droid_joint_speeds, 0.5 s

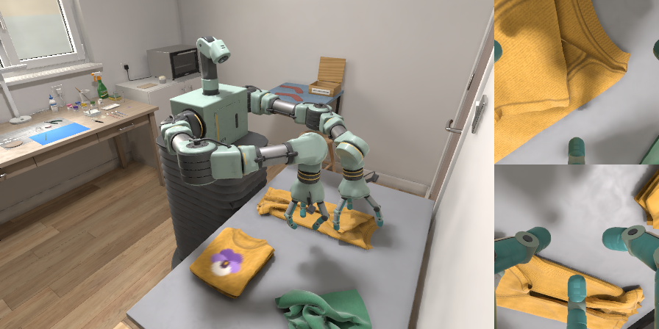R joints 103 38 -98 90 -115 109 16, 543 -218 910, 0 0 -100, -100 0 0, 50, tips 0 -33 146, 28 17 146, -29 17 146. L joints 90 -2 -90 52 -128 97 25, 647 -44 847, 21 -4 -98, 98 0 21, 133, tips 0 75 146, 63 -37 146, -65 -38 146. Torso joints 254. Base. Camera 789 -846 1483, -50 71 -50, 82 57 -2

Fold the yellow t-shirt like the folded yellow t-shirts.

[0.00, 0.00, 0.00, 0.00, 0.00, 0.00, 0.00, 0.65, 0.000, 0.000, 0.000, 0.000, 0.000, 0.000, 0.000, 0.000, 0.000, 0.04, 0.33, 0.05, 0.18, 0.11, 0.01, -0.16, 0.35, 0.000, -0.025, 0.000, -0.038, 0.022, 0.001, 0.037, 0.022, 0.000, 0.000, 0.000, 0.000, 0.000]
